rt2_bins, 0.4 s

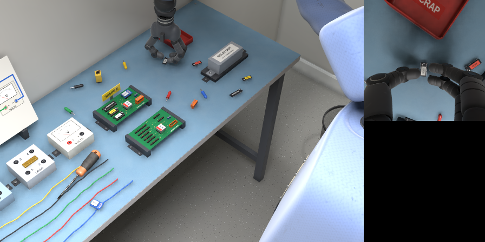R 953 -405 18, 1 -1 -100, -90 -44 0, 16, tips 0 -20 158, 15 18 160, -15 18 160. Base. Camera -119 744 1373, 44 -51 -74, -75 -66 1

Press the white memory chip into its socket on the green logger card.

0 128 128 122 128 128 128 226 128 128 128 128 128 129 128 128 129 128 128 128
